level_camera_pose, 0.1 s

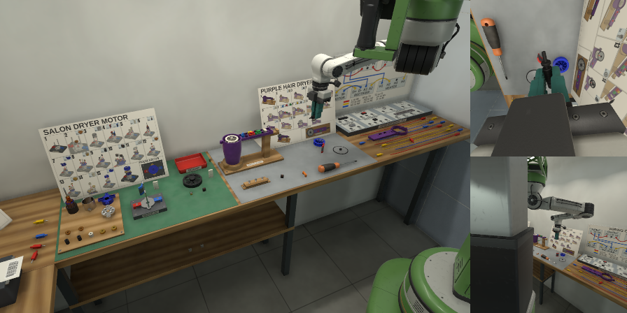R 344 599 1233, -1 100 -1, -53 0 85, 13. Base. Camera 793, -2 55 84, 100 3 0
R586650558499600499447500585013 B500500500

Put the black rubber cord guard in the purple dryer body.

R572649555499600499452500587000
